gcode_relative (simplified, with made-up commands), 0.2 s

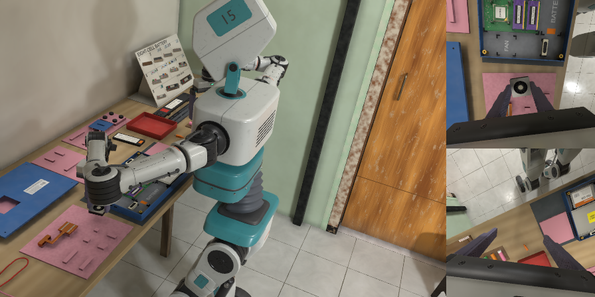R 304 -355 176, 0 0 -100, 55 83 0, 128. L 384 292 66, 0 0 -100, -98 -19 0, 51. Base. Camera -409 1313 1094, 29 -81 -51, -91 -40 12

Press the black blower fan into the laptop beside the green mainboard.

T2 G91 G1 X16.5 Y-37.5 Z8.5 A-0.3 B0.0 C-3.8 S40.4
